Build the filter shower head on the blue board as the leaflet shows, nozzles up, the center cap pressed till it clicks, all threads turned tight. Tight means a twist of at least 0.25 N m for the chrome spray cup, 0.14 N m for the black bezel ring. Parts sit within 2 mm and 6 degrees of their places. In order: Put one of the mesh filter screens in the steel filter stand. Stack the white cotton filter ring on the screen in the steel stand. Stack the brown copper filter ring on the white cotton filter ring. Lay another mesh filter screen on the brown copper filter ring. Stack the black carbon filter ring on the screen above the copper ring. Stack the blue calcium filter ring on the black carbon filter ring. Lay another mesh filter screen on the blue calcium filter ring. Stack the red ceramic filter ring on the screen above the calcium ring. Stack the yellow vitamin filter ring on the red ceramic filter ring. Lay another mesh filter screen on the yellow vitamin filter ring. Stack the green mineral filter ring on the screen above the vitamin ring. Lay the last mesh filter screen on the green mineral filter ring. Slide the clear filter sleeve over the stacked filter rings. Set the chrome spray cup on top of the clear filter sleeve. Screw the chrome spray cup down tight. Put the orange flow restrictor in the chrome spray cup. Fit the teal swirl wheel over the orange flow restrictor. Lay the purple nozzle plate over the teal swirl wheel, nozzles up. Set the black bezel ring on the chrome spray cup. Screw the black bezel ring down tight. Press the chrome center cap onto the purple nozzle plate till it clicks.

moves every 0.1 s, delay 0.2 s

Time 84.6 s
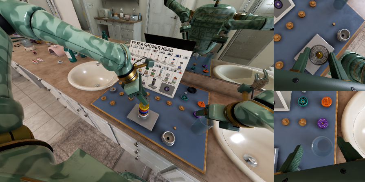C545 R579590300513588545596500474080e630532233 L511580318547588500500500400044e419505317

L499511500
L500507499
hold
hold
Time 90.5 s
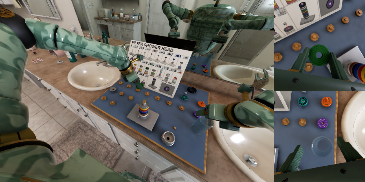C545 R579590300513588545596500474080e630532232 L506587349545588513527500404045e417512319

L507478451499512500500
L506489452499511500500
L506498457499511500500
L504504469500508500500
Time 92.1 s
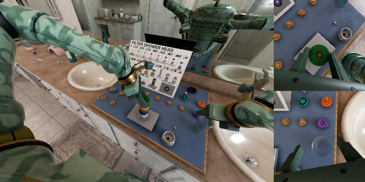C545 R579590300513588545596500474080e630532232 L511583318547588500500500400045e419508318

hold
L500506500
L500512500
L500510500
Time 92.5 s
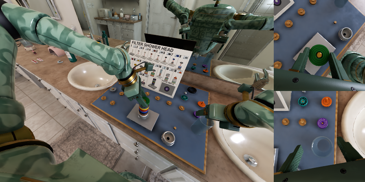C545 R579590300513588545596500474080e630532232 L511583318547588500500500400045e419508318

hold
hold
hold
L500500500500500500519
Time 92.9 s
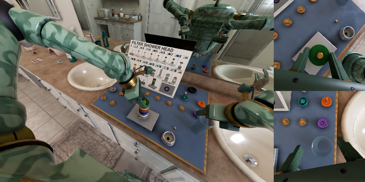C545 R579590300513588545596500474080e630532232 L511587318547588500500500400045e420509319

hold
hold
L500499499
L500494499
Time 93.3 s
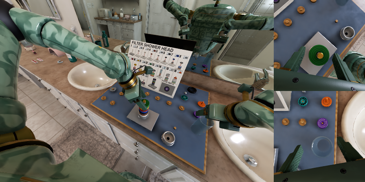C545 R579590300513588545596500474080e630532232 L511587319547588500500500400064e420509319

L500484499
L495475505500499500500
L487471513501495500500
L478478524500492500500
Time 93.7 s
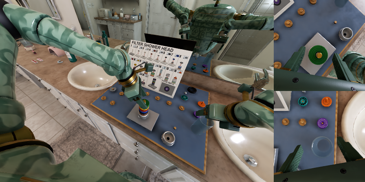C545 R579590300513588545596500474080e629532232 L511581319547588500500500400064e417507317

L470492532500489500500
L466505537500487500500
L465513537500486500500
L466517536500485501500e476521492
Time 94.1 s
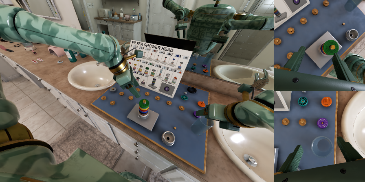C545 R579590300513588545596500474080e630532232 L499577331547588507515499401064e405510311

L466521536501484501500
L467523536501484500500
L467525535500485500500
L467525535500485501500
